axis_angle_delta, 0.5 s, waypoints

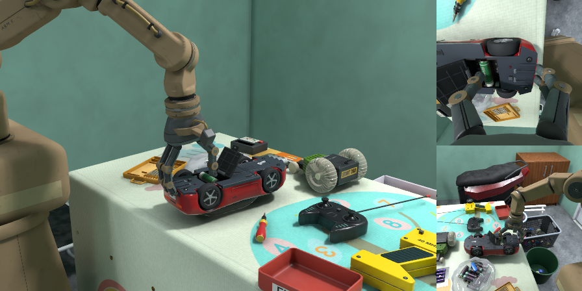R 319 -298 74, 10 -2 -99, -99 13 -10, 76, tips 0 -46 122, 10 44 123, -10 44 123. Camera -206 -948 409, 64 70 -31, 74 -67 0

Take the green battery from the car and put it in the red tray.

position: 0.0 0.0 0.0; rotation: -0.26 -0.97 0.01 0.1; gripper: 5.8; thumb: 0.0 1.2 0.1; index: 0.0 -1.0 0.0; middle: 0.0 -1.1 0.1
